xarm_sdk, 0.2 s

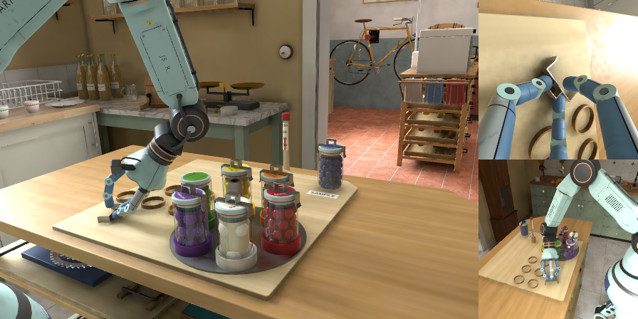R 379 122 31, -28 60 -74, 62 71 34, 19, tips 0 -18 148, 14 8 147, -16 10 148. Base. Camera -143 -511 366, 81 51 -30, 52 -85 -4
arm.set_servo_cartesian([378.7, 121.6, 31.4, 155.5, -35.1, 153.4])
arm.set_gripper_position(114)
arm.move_thumb(0.0, -17.8, 147.8)
arm.move_index(13.7, 7.6, 147.0)
arm.move_middle(-16.1, 10.4, 147.7)
base.move(0.0, 0.0, 0.0)

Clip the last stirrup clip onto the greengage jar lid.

arm.set_servo_cartesian([378.5, 121.6, 31.6, 155.5, -35.1, 153.4])
arm.set_gripper_position(34)
arm.move_thumb(0.0, -11.5, 142.7)
arm.move_index(6.0, 3.8, 140.9)
arm.move_middle(-6.3, 3.3, 141.0)
base.move(0.1, 0.0, 0.0)
